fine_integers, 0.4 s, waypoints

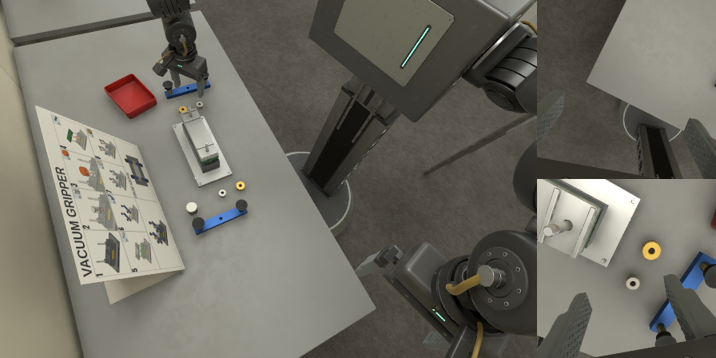R 395 -366 136, 0 0 -100, 41 -91 0, 68. L 533 342 434, 0 0 -100, 0 -100 0, 110. Base. Camera 714 205 840, -38 -25 -89, -73 67 12
39476,-36551,13645,30692,6662,-35,6796,53263,34212,43411,-31414,-4,2,11000,0,0,0

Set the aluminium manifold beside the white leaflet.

43672,-28075,17101,27528,15092,-11,6796,53257,34212,43405,-31423,-2,-6,11000,-6,0,-3
